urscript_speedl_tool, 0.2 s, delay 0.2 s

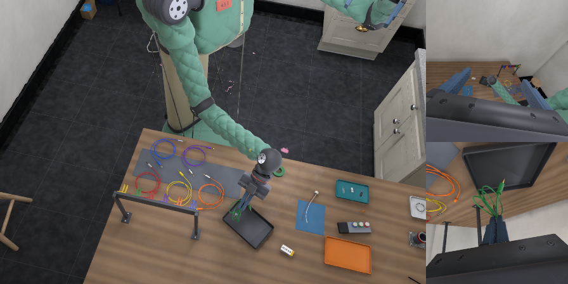R 165 1222 432, -41 71 -57, 82 0 -58, 3. L 460 623 788, -53 40 -74, -82 -4 57, 110. Camera 1358, 4 87 50, 100 -4 0

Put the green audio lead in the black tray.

speedl(in_tool([0.002, 0.002, -0.001, 0.01, -0.01, -0.02]), a=5) # right
rq_move(255) # right
speedl(in_tool([0.000, 0.001, -0.002, 0.00, 0.00, 0.00]), a=5) # left
rq_move(0) # left
